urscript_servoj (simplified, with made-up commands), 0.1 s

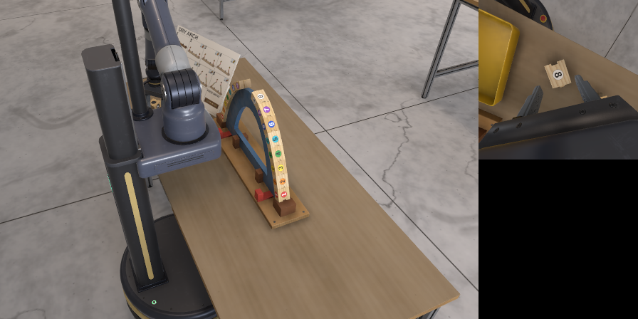R joints -89 66 85 12 36 35, 42 428 66, -13 -12 -98, -69 73 0, 66. Torso joints 588. Base. Camera -226 -1152 1170, 29 69 -67, 92 -39 1
servoj([-1.5474, 1.1582, 1.4921, 0.2113, 0.6258, 0.6103])
rq_move(102)
set_torso([0.588])
set_base([0.000, 0.000, 0.0000])

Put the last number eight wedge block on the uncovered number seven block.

servoj([-1.5755, 1.1881, 1.5016, 0.2209, 0.5890, 0.5911])
